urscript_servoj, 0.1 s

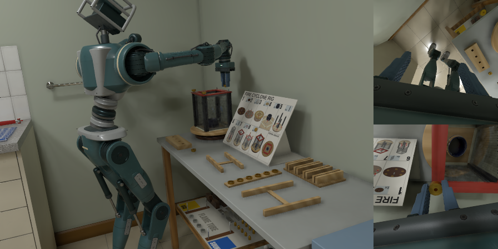R joints 92 24 -84 54 88 -97 -144, 609 -208 1051, 0 0 -100, 10 99 0, 23. L joints 95 64 -69 121 -75 111 78, 359 266 1133, 0 0 -100, 30 -95 0, 91. Torso joints 436. Base. Camera -680 -1391 1251, 62 75 -23, 75 -65 -8
servoj([1.6080, 0.4258, -1.4609, 0.9453, 1.5277, -1.6876, -2.5208]) # right
rq_move(201) # right
servoj([1.6579, 1.1085, -1.2058, 2.1057, -1.3028, 1.9288, 1.3590]) # left
rq_move(45) # left
set_torso([0.436])
set_base([0.000, 0.000, 0.0000])

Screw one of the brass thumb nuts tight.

servoj([1.6062, 0.4135, -1.4636, 0.9251, 1.5179, -1.6820, -2.5821]) # right
rq_move(255) # right
